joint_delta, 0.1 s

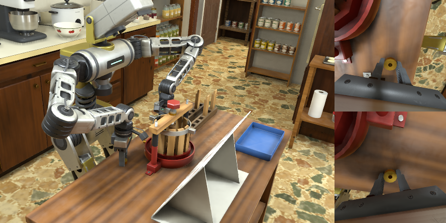R joints 78 53 -108 135 -115 77 -115, 274 -174 14, 0 0 -100, 37 -93 0, 33. L joints 98 40 -127 132 -108 62 -9, 285 147 19, 0 0 -100, -97 23 0, 33. Torso joints 389. Base. Camera 891 -1066 764, -40 81 -44, 88 47 7

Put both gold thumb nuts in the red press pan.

R500499500499501500500490 L494499499496493498501467 B500500500
